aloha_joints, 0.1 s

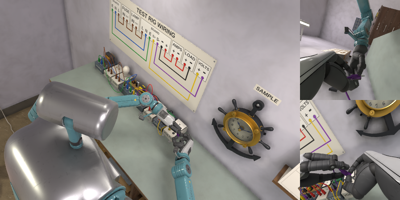R joints 46 43 -59 107 9 -22 126, 564 -63 165, 24 92 -30, 97 -25 0, 1, tips 18 35 106, 19 56 108, 6 45 65. L joints 56 17 -46 82 -82 47 101, 561 -57 190, 40 -59 -70, 20 80 -56, 13, tips 15 -27 124, 15 -66 126, 6 -44 74. Torso joints 297. Base. Camera -79 -393 1136, 52 44 -73, 75 -65 13
[0.976, 0.299, -0.799, 1.429, -1.435, 0.814, 1.765, 0.14, 0.015, -0.027, 0.124, 0.015, -0.066, 0.126, 0.006, -0.044, 0.074, 0.810, 0.751, -1.037, 1.860, 0.160, -0.389, 2.193, 0.01, 0.018, 0.035, 0.106, 0.019, 0.056, 0.108, 0.006, 0.045, 0.065, 0.297, 0.000, 0.000, 0.000]

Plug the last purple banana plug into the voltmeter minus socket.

[0.980, 0.300, -0.803, 1.431, -1.443, 0.814, 1.770, 0.10, 0.014, -0.030, 0.124, 0.015, -0.062, 0.126, 0.006, -0.044, 0.074, 0.810, 0.751, -1.037, 1.860, 0.160, -0.388, 2.193, 0.00, 0.018, 0.038, 0.104, 0.019, 0.053, 0.107, 0.006, 0.045, 0.065, 0.297, 0.000, 0.000, 0.000]
